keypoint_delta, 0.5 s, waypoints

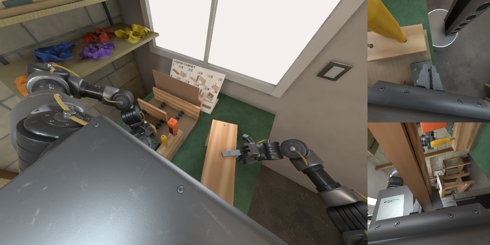R 170 505 181, -100 0 -9, 0 100 1, 15. L -199 646 296, 20 94 -26, -81 2 -58, 7. Base. Head 34 55. Camera 762, 0 82 57, 100 0 0

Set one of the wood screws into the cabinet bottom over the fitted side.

R500500500500514500499484500 L496337546566456453555453447 B500500500
